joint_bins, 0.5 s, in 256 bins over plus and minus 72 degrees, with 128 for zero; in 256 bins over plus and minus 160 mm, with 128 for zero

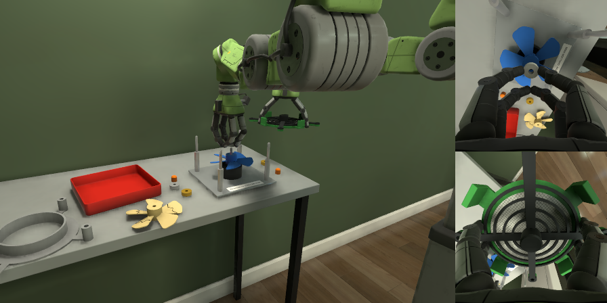R joints 3 -2 78 24 137 124 -87, 556 -225 970, 0 0 -100, -76 -65 0, 126, tips 18 -81 142, 18 81 142, -18 82 142, -18 -81 141. L joints -20 -3 74 27 42 -121 71, 524 38 944, 0 0 -100, -99 -17 0, 19, tips 18 17 146, 18 -18 146, -18 -7 143, -18 6 143. Torso joints 792. Base. Camera -171 519 1205, 78 -54 -32, -56 -83 2

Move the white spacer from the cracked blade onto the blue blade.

128 128 128 128 128 128 128 255 128 128 128 128 128 128 128 128 128 128 127 128 128 128 126 128 127 130 127 9 128 128 128 128 128 128 128 128 128 128 128 128 128 128 128 128
